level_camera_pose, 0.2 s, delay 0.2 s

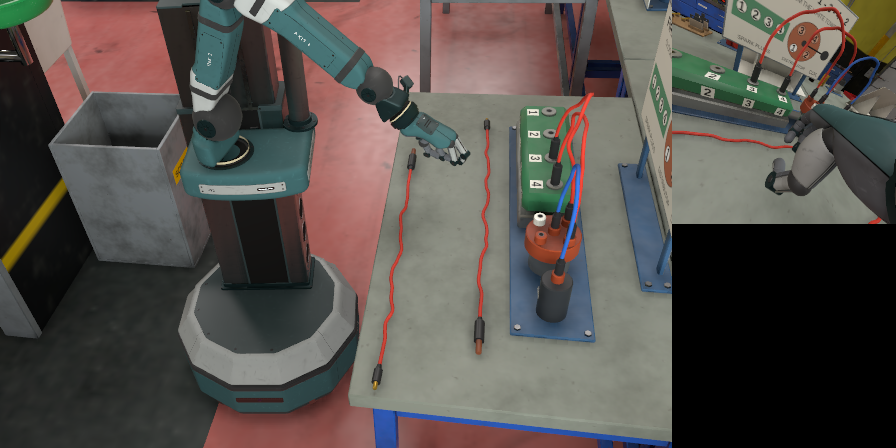R 167 918 1202, 25 96 13, 78 -11 -62, 17, tips 17 25 106, 17 69 108, 6 44 74. Base. Camera 1029, -5 67 74, 100 8 0
R542730550525596513578489438017t500500500i500500500m500500500 B500500500

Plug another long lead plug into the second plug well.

R530735571508599509592496462019t500499500i500502500
